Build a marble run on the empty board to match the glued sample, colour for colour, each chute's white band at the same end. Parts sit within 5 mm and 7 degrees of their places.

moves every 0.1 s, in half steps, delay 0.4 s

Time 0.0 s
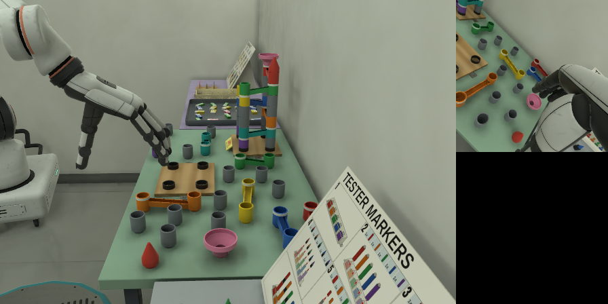C523 R445582431500600500596500528136t521485675i530648677m506649678r482650673l460647646e342491484

hold
B502495500
B507484500
B513469500
B518458500
R502502496 B520453500
B519456500
B515465500
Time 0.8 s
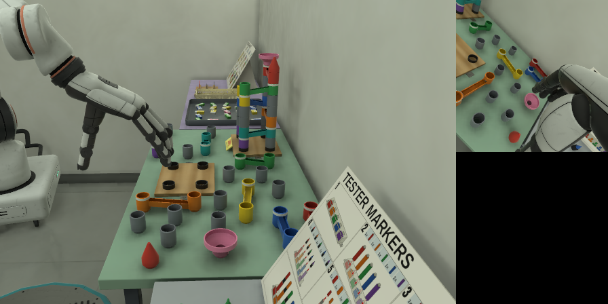C523 R449582426500600499596500528136t521484675i530648677m506649678r482650673l460647646e346491479

B509479500
hold
hold
hold
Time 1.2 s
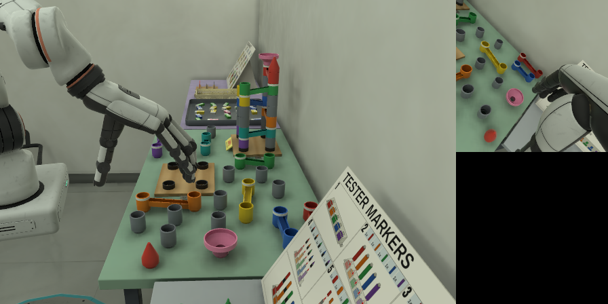C523 R462583410500600500596500528136t521484675i530648677m506649678r482650673l460647646e357491466

hold
hold
hold
hold
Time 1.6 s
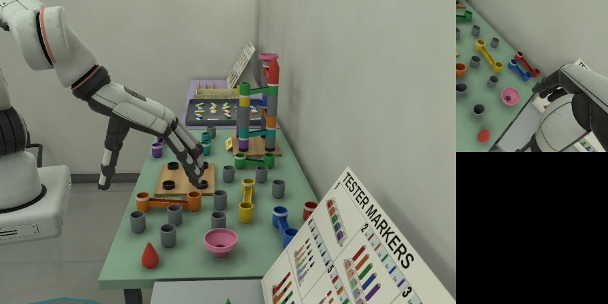C523 R464582408500600500596500528136t521484675i530648677m506649678r482650673l460647646e361491461

R500496500
R500486500e500486500
R500470502e500468500
R498454502e500458500
R498448500e498458502
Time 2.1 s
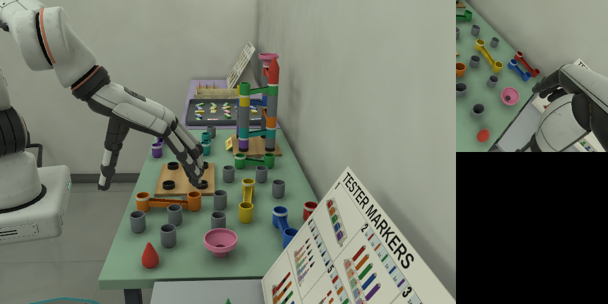C523 R464582408500600500596500528136t521484675i530648677m506649678r482650673l460647646e361491461

R500448500e498460502
R500456500e500460500
R500466500e502460498
R500478500e504462496
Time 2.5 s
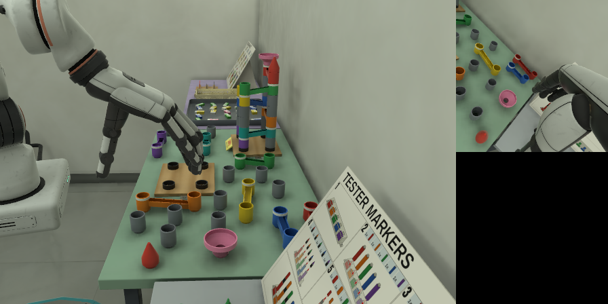C523 R464575408500600500596500528136t521484675i530648677m506649678r482650673l460647646e361485461

hold
hold
hold
hold
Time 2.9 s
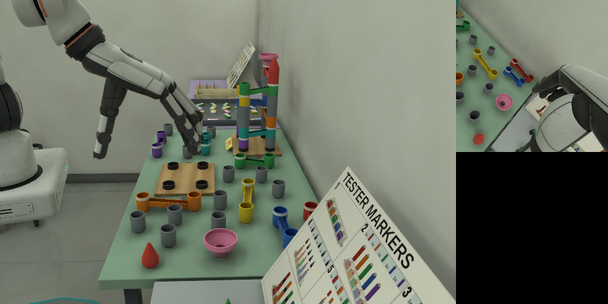C523 R464565408500600500596500528136t521484675i530648677m506649678r482650673l460647646e361474461

hold
hold
Ri501500500r500493501l500499500
Ri502500500m501500500r500461498l502479508
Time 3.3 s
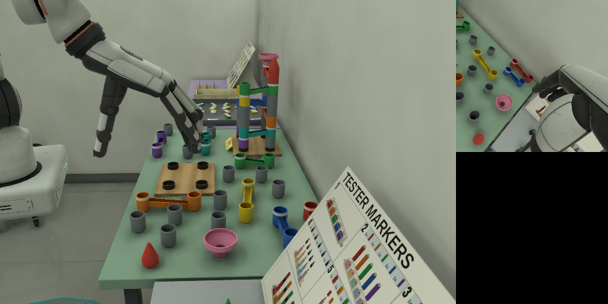C523 R464566408500600500596500528136t521484675i530648677m506649678r482650673l460647646e361474461

Ri503500500m503500500r502417467l507436502
Rr503421431l510414467
Rm502500500r502458429l506438435
Rr501492464l502479443
Rr501500493l500500473
Rr501500497l501500496
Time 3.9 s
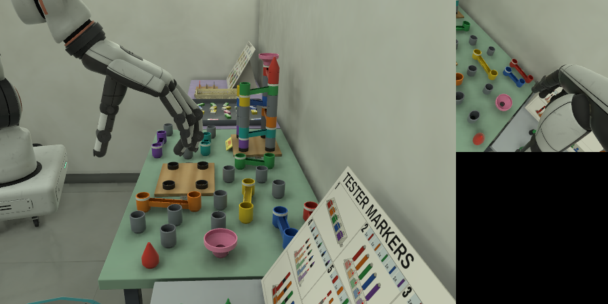C523 R464566408500600500596500528136t521485675i533648677m508649678r484578653l465596653e361474461

R500498504t500504501i501493501m500496500r500501495l501500497
R499496510500498500500t500510501i501487501m500490500r500501495
R500508520500496500500t500511501i500487500m500488500
R501538528500494500500t500512500i500489500m500488500
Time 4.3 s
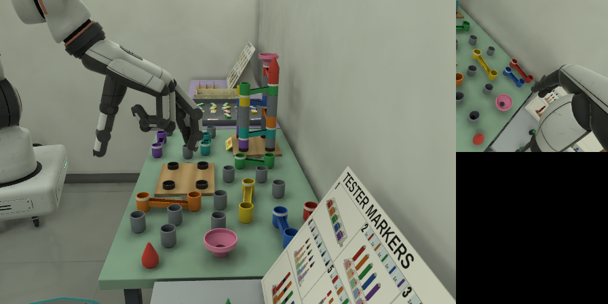C523 R464565408500600500596500528136t521484675i533648677m509649678r486556600l469555587e361474461

R503568534500492500500t500512500i500488500m500488500
R502586540500488500500t500512500i500487500m500488500
R502592544500486500500t500513500i500488500m500488500
R502594546500486498500t500512500i500488500m500488500
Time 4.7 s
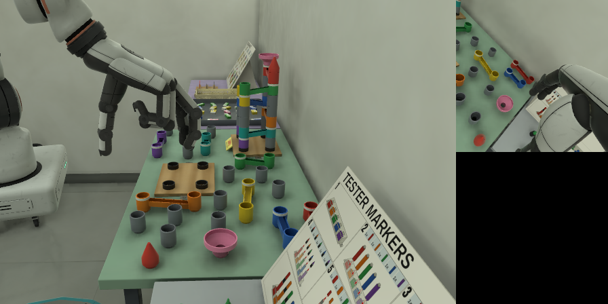C523 R464566410500600500596500529122t522494677i534635678m509640678r486557594l470555585e360474462

R502592544500486498500t500511500i500489500m500488500
R502592544500486498500t500510500i500495500m500489500
R502590542500486498500t500503500i500497500m500495500
R502586538500488498500t500502500m500497500
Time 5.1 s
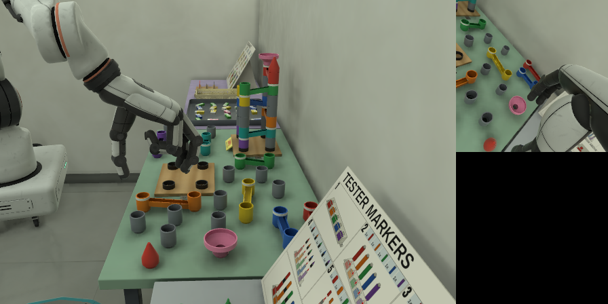C523 R465584419499600500593501537091t522509677i534619678m509624678r486557594l470555585e364474459

R503576532500490496500t500499500i500499500
R500562524500494496500t500505500i500497500m500497500r500500498l500501498
R498548516500496498500t500503500i500499500m500499500r499500500l501500500
R499534506500496498500t500504500i500498500m500498500r500500499l501500500
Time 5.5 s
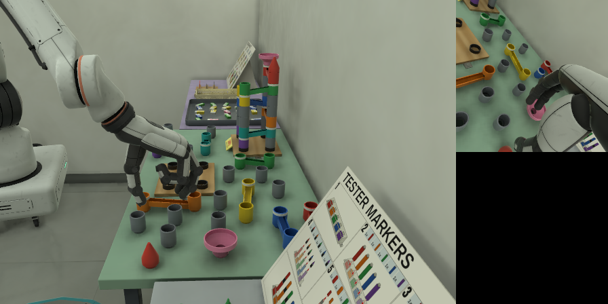C523 R466607429499600500588501548067t522521677i534609678m509610678r486557594l470555585e376476452

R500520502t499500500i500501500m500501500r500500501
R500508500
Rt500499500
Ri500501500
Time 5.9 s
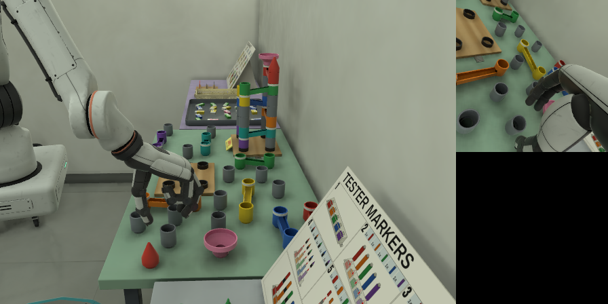C523 R466620434499600500585501553062t522524677i534607678m509608678r485557593l470555584e384478447

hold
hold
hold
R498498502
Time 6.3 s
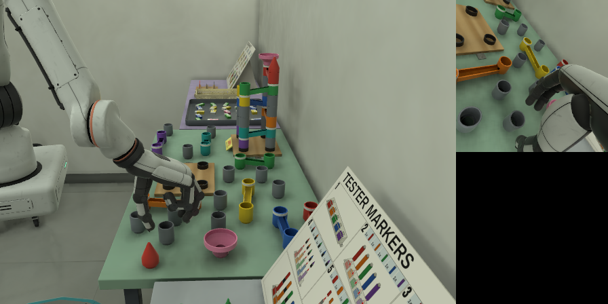C523 R466622434500600500585500553063t521524677i534608678m509609678r486557594l470555584e385478447

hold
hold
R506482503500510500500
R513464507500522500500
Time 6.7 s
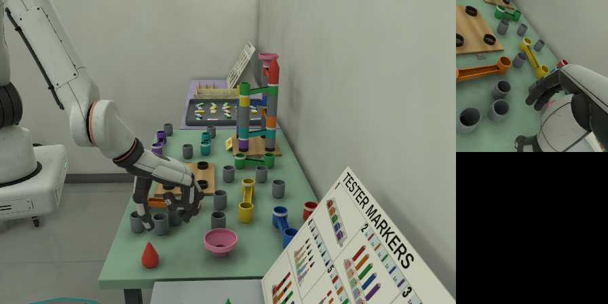C523 R466621434500600500585500553063t521524677i534609678m509609678r486557594l470555584e385478447

R524452518500536500500
R534450525500546500500
R530458523500542500500
R525468516500534500500
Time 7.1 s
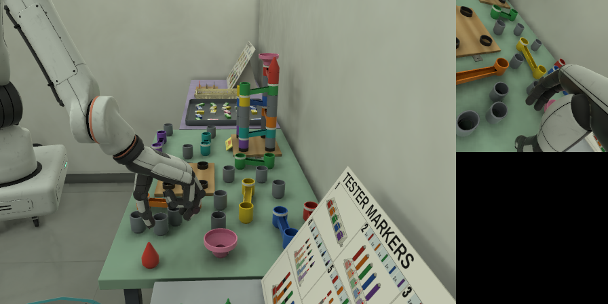C523 R468618435500600500589500546063t521524677i534609678m509609678r486557594l470555584e381477450

R523474514498530500500
R521476514498530500500
R517480512500524498500
R511486509500516498500
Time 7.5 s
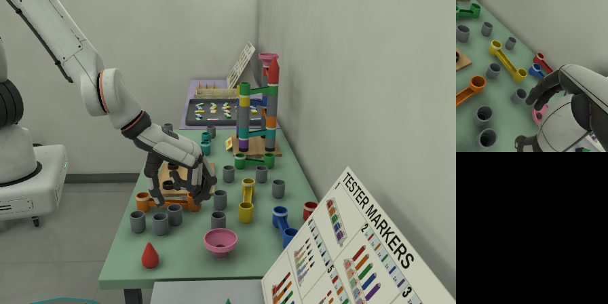C523 R473610439499600501598501519063t521524677i534609678m509609678r486557594l470555584e374475456

R507488509500514500500
R507488509498514500500
R507488507500514500500
R509490507500514500500
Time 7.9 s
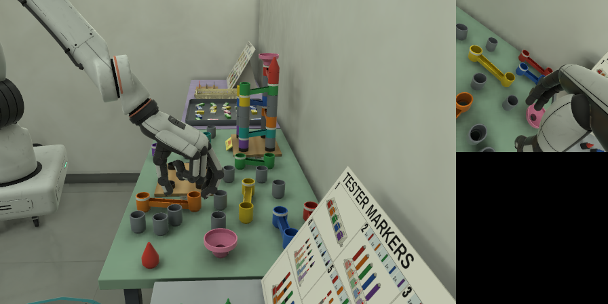C523 R478605442500600500600500498063t521524677i534609678m509609678r486557594l470555584e370474459

R509490507500514500500
R507490509500514500500
R505490509500514500500
R505490511500516500500
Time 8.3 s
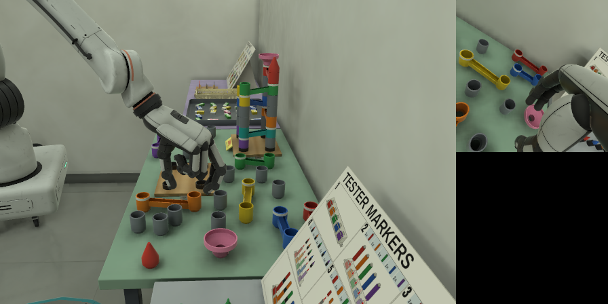C523 R480603443500600500599500489063t521524677i534609678m509609678r486557594l470555584e368474460

R505490511500516500500
R507490511498516500500
R501496512498518500500
R491504513500522500500
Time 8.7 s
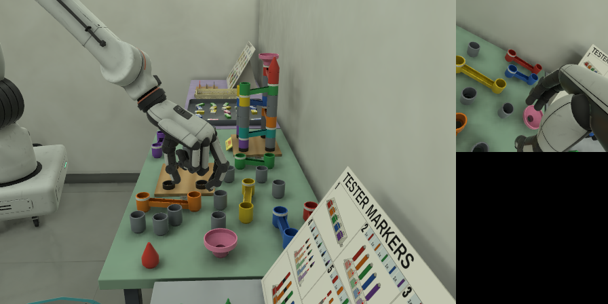C523 R482601445500600501597501476063t521524677i534609678m509609678r486557594l470555584e367474461

R483512512500528500500
R475520508500536500500
R470528503500542500500
R462536498498550500500
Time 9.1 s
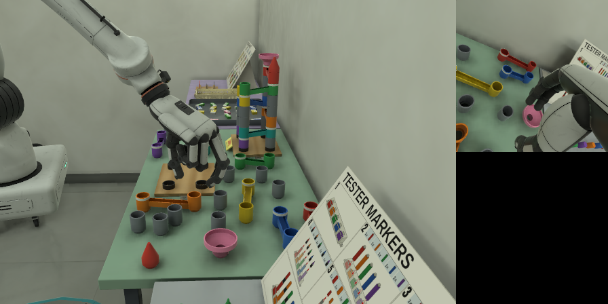C523 R482600448500600500594500465063t521524677i534609678m509609678r486557594l470555584e367474461

R454544496498558500500
R450548493500558500500
R452550493500556502500
R456550494500550504500
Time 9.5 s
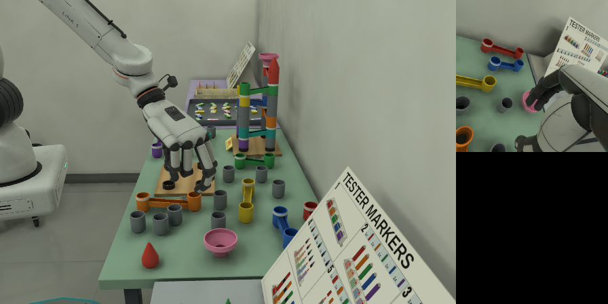C523 R475606449500600500576500435063t521524677i534609678m509609678r486557594l470555584e369474462

R464544495500538502500
R474536496500528502500
R484528496500518504500
R494516499
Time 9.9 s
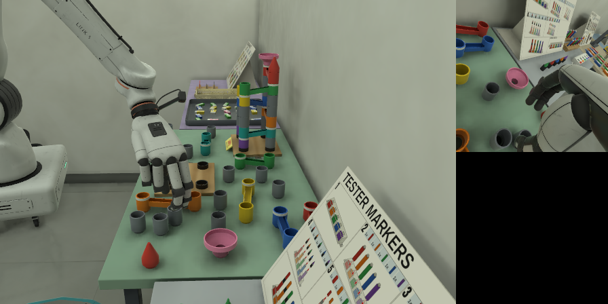C523 R465616448501600500543499410063t521524677i534609678m509609678r486557594l470555584e378475465

hold
R498500500500500500500
hold
hold
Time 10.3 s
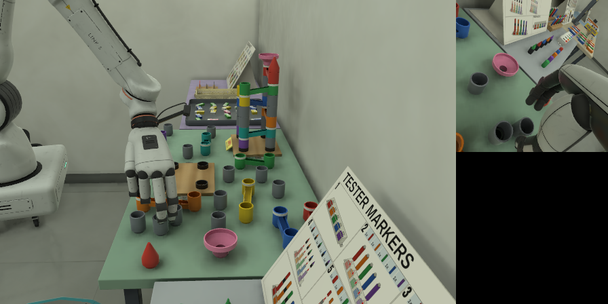C523 R462623447500600500529500404063t521524677i534609678m509609678r486557594l470555584e384477466

R496500500t500501500i500499500m500499500
R490502499502500500500t500505500i500495500m500495500
R488510497
R490516497t500505500i500495500m500495500
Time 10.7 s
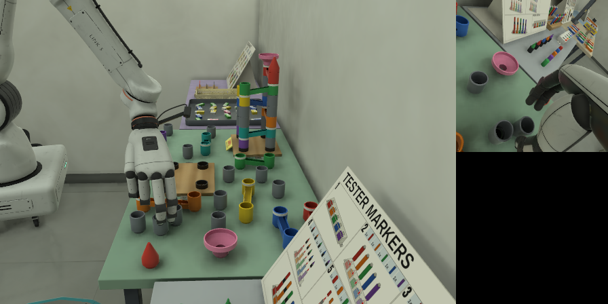C523 R462623447500600500529500404063t521524677i534609678m509609678r486557594l470555584e385477466

R492522499t500504500i500495500m500495500
R496524500t500504500i500495500m500495500
R498522500t500504500i500495500m500495500
R500518498t500504500i500495500m500495500
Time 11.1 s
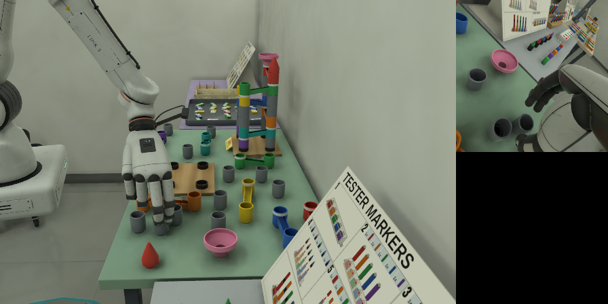C523 R460625447500600501529501404053t522529677i534603678m509604678r486557594l470555584e386477466

R500512500t500504500i500495500m500495500
R498506500t500505500i500495500m500495500
Rt500505500i500495500m500495500
Rt499505500i500495500m500495500
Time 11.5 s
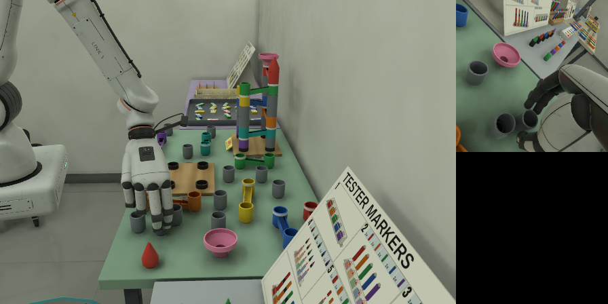C523 R459630447500600500529500404042t522534677i534597678m509597678r486557594l470555584e390479467

Rt499500500i500498500m500495500
Rt500502499m500499499
Rt501508498i499497499m500498499r500500498l500500499
Rt502515497i499494498m500496498r500500496l500500496
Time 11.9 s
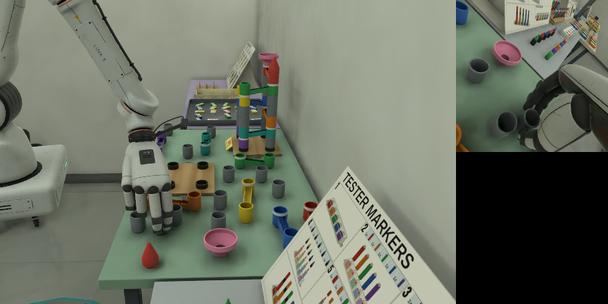C523 R459631447500600500529500404032t521538677i534591678m509591678r486557594l470555584e391479467

R500496500t502517496i499492497m500493497r500500496l501500496
R500480500r500500496l501501496
R500458500r500500496l501501496
R498434500i499492498r500501496
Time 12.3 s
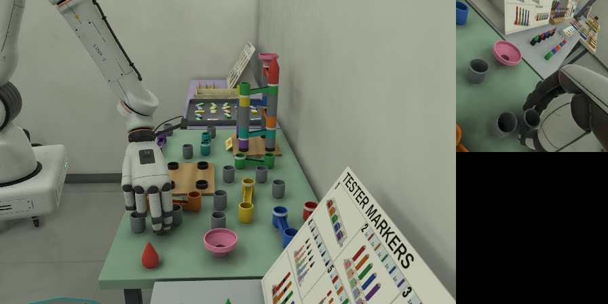C523 R459631447500600500529500404030t521540676i533591678m509590678r486557592l470555583e391479467

R498414498r500501496l500501497
R500400498r500501496l500501497
R500396500
R503396508r499501497l500501497
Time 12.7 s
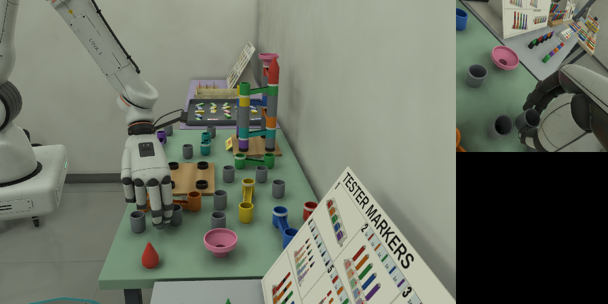C523 R459625447500600500529500404029t522540676i534590678m509590677r486557587l470556578e387478467

R508398521
R518414548500496502500r500502498l500501498
R528438569500490502500
R532464581502470502500
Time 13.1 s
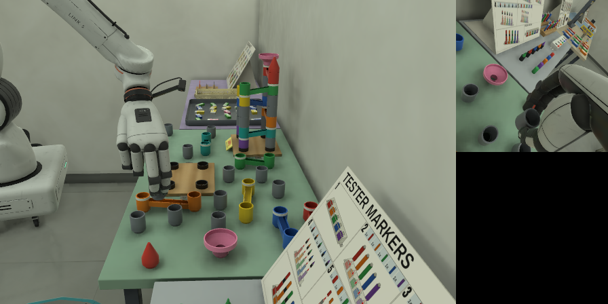C523 R460600448501600500529500404028t522540676i534590678m509590677r486558582l469558574e364474462

R532484581502448502500r499502499l500501500
R529496575502436500500
R528502569502436498500
R524508563502436498500
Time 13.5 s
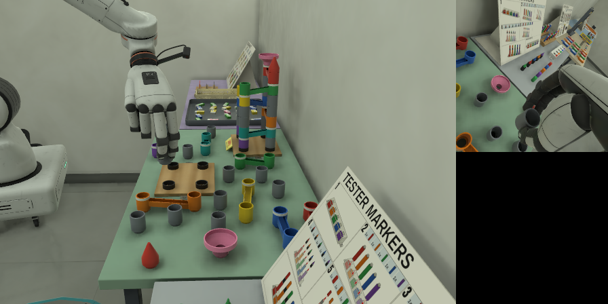C523 R465586461500600500539500408028t522540676i534590678m509590677r486560580l469559572e360474461

R523514558504436498500
R521520556504436498500
R521524552502436498500
R519530550504436498500
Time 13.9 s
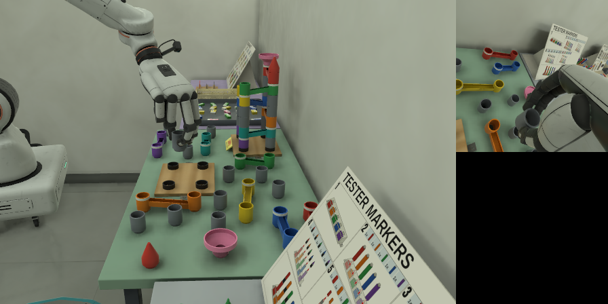C523 R471586477499600499577500437028t522540676i534590678m509590677r485561580l468560572e358474460

R516534544504440500500
R511530529504452498500
R508522517504468496500
R505518513504474498500
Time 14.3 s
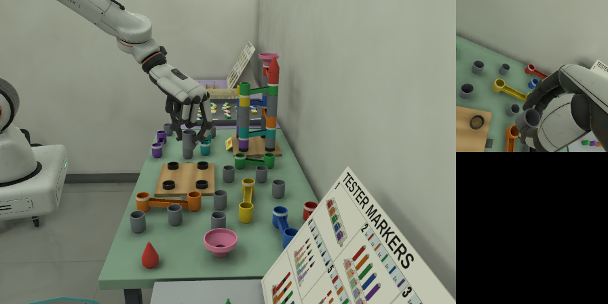C523 R475591487499600499597501474028t522540676i534590678m509590677r485561580l468560572e359474461

R503520512502474498500
R505520513502476498500
R503520512502480500500
R505518511502480500500
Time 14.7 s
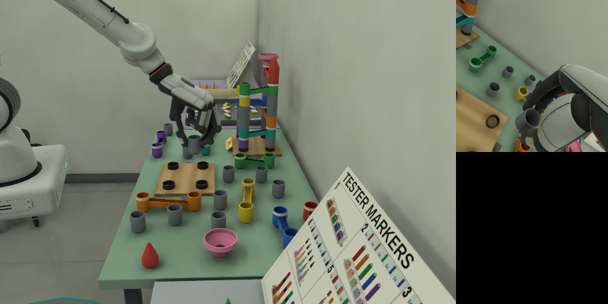C523 R478597494499600500600501509028t522540676i534590678m509590677r485561580l468560572e365474463

R503518508502480498500
R503518508502482498500
R503516508502484500500
R503516510502482500500
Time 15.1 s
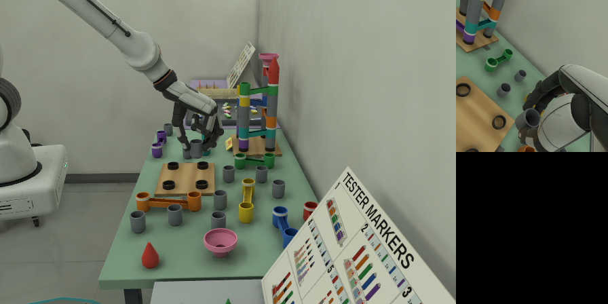C523 R479601497499600500597501524028t522540676i534590678m509590677r485561580l468560572e368474464

R503516510502480500500
R503522510502476500500
R505526513502474498500
R505530513502472498500
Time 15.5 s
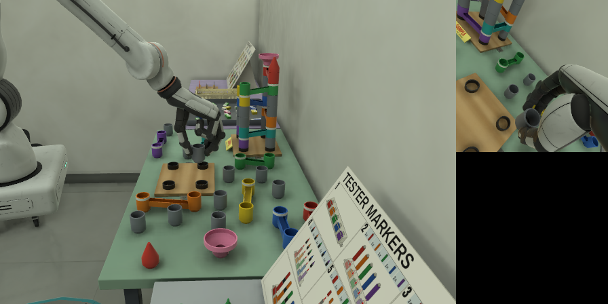C523 R480605499499600500592501540028t522540676i534590678m509590677r485561580l468560572e375475465

R505532513500470500500
R505538511500468500500
R503542508502472498500
R500534504504482498500
